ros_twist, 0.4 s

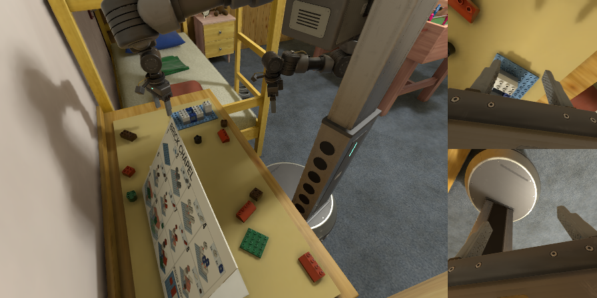R 230 16 21, -11 -14 -98, 67 -74 3, 110. L 424 493 104, 0 -1 -100, 99 11 0, 70. Base. Camera -339 788 665, 54 -43 -72, -64 -77 -1

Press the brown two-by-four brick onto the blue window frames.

right_twist: {linear: {x: 0.000, y: 0.000, z: 0.000}, angular: {x: 0.00, y: 0.00, z: 0.00}}
right_gripper: {position: 0.110}
left_twist: {linear: {x: 0.057, y: 0.223, z: -0.058}, angular: {x: 0.02, y: 0.00, z: 0.42}}
left_gripper: {position: 0.079}
cmd_vel: {linear: {x: 0.000, y: 0.000}, angular: {z: 0.000}}
